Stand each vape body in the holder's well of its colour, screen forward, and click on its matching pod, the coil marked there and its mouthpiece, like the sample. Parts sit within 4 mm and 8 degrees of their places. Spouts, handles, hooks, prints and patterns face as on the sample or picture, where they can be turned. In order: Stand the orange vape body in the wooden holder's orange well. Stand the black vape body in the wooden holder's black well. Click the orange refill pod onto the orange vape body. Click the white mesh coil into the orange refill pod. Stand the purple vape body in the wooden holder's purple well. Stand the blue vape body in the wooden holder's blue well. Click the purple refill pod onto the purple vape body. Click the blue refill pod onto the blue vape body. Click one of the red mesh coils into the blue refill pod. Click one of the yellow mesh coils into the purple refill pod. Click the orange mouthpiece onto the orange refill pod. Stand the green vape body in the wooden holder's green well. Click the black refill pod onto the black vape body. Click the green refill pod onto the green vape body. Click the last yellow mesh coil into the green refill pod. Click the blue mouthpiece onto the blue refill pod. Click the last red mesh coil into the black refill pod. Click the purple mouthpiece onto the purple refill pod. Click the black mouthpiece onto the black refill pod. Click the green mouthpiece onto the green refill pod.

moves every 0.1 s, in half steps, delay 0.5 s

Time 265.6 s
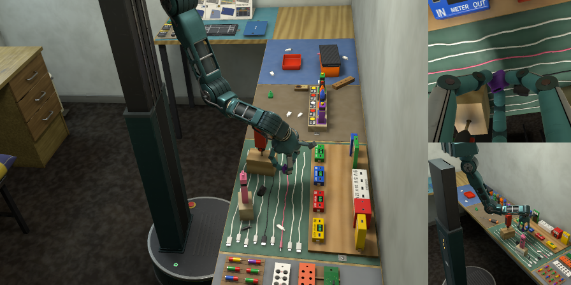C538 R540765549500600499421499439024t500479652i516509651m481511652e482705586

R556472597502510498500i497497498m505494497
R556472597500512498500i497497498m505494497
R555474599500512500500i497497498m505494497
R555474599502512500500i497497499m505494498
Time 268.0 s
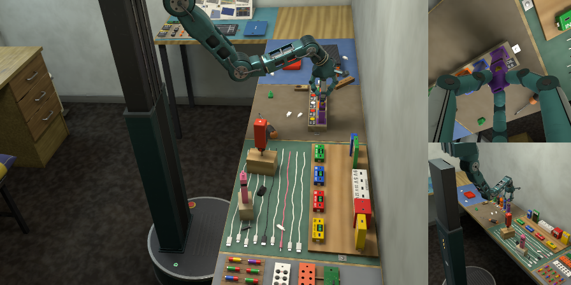C538 R586747631501600502405502469025t500479652i516509651m481511652e504699618

R500520500i498497499m505493497
R500514500i498497499m505493497
Ri497496499m505493497
Rt500507497i496496498m506492496
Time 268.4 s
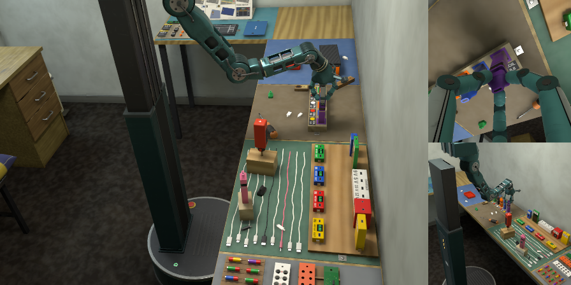C538 R586752631502600505405504469025t500479652i516509651m481511653e502700617

Rt500508497i495495497m507491496
Rt500511496i491493495m511489494
Rt500518491i482487488m520483487
R498508500t500524487i476484482m527479480
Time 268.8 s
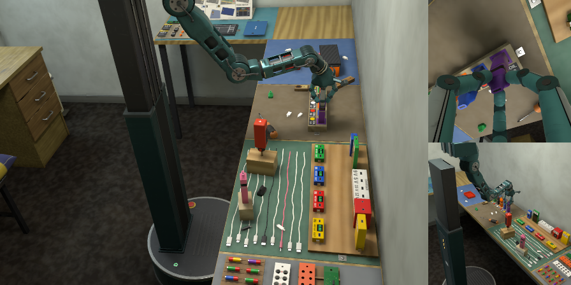C538 R586755631503600505405504469025t500479652i516509651m481511652e502700617

R498512500i476484482m527479480
R496514501i477484484m527479481
R496518499498500502500i477485484m526479481
R496524499i478485484m526479481
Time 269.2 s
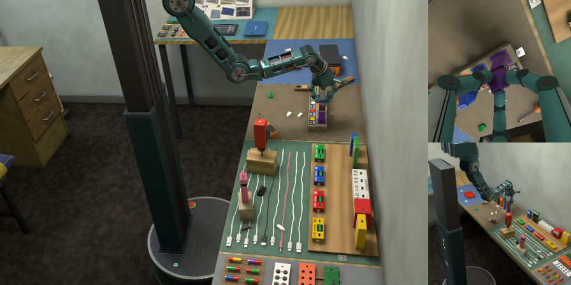C538 R586755631503600505405504469024t500479652i515509650m481511652e502700617

R494528499499500504500i478485485m526479481
R494532499i476486484
R492538502497500507500
R492542500
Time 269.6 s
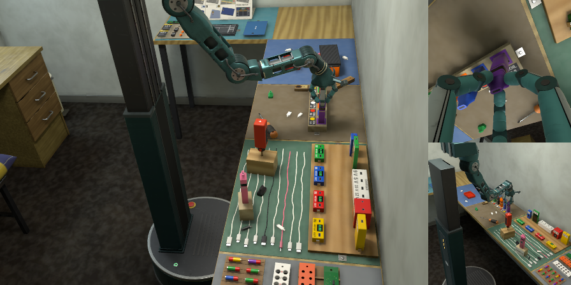C538 R586755631503600505405505469021t500480651i514508649m482510651e502701617

R492542500
hold
hold
R496522499498500502500t500512495i487493494m516491493
